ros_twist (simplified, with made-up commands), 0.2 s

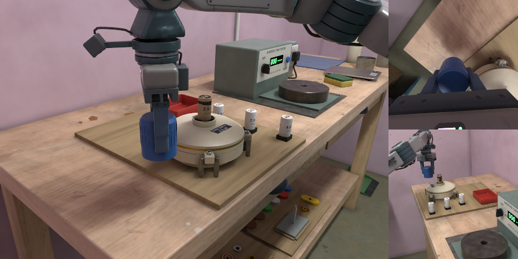R 640 308 120, -1 0 -100, 59 -81 0, 57. Camera 393 718 334, 38 -84 -39, -91 -42 2

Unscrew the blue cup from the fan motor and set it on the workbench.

twist: {linear: {x: 0.004, y: 0.032, z: -0.204}, angular: {x: 0.00, y: 0.00, z: 0.00}}
gripper: {position: 0.047}
